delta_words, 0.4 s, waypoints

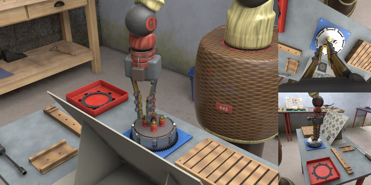R -1 522 815, 1 100 1, 95 0 -32, 16. Camera 620, -2 49 87, 100 3 0

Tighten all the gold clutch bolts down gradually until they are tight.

R down 3 tipaway 0 close 8
